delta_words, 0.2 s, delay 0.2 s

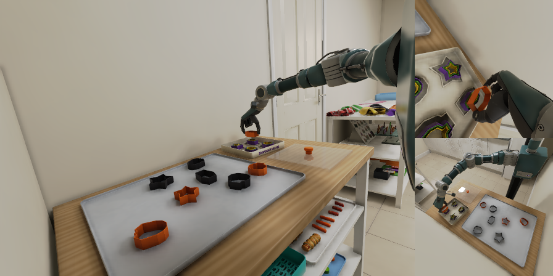R 205 213 1016, 14 98 16, -77 1 63, 44, tips 15 7 125, 15 86 125, 6 45 62, -10 43 56, -22 42 51. Base. Camera 1147, -3 21 98, 99 12 0

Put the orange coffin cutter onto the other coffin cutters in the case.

R left 1 down 13 tipaway 0 close 15t502512500i501488500m500499501r500500500l500500500 B500500500
